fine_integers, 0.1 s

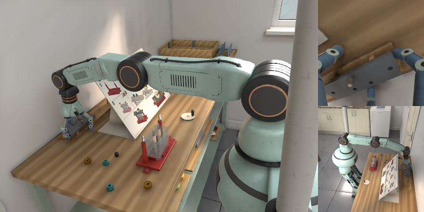R 731 -57 846, 11 -2 -99, 86 51 8, 105, tips 0 -64 147, 46 26 147, -57 33 146. Base. Camera 10 571 1421, 38 -79 -49, -91 -40 -7
73129,-5686,84621,15027,26371,539,10548,0,-6397,14669,4554,2634,14661,-5662,3321,14627,0,0,0

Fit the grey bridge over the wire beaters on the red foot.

73129,-5703,84621,15028,26371,538,9564,0,-5697,14669,3954,2334,14661,-4962,2921,14727,-2,-22,0
